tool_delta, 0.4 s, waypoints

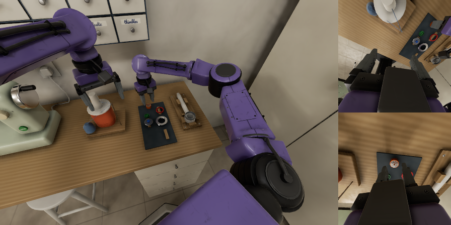R -115 493 527, 0 100 0, 84 0 55, 40. L -217 314 338, 0 100 0, 82 0 57, 94. Camera 552, 0 75 67, 100 0 0

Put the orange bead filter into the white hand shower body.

R501499514500500500480 L500500500
